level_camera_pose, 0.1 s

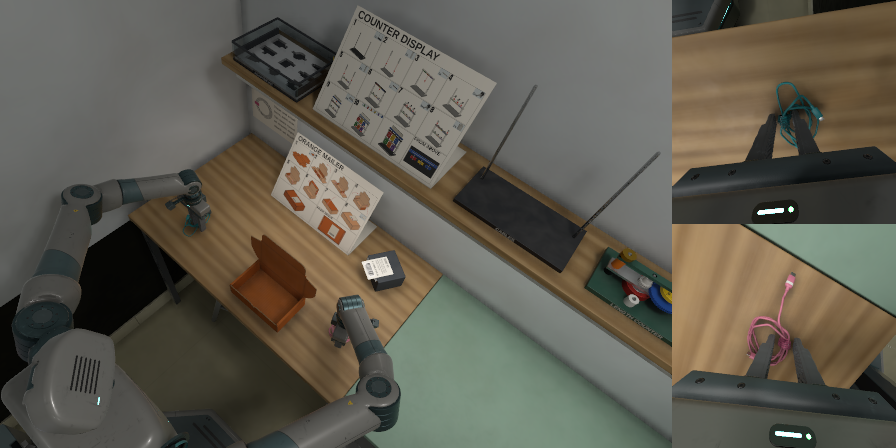R 178 1473 541, 0 100 0, -37 0 -93, 34. L -372 1470 973, -1 100 0, -77 0 64, 30. Base. Camera 2308, 9 82 57, 99 -11 0
R544868385500600500463500407034 L407867493499600500423500564030 B500500500

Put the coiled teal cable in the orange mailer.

hold
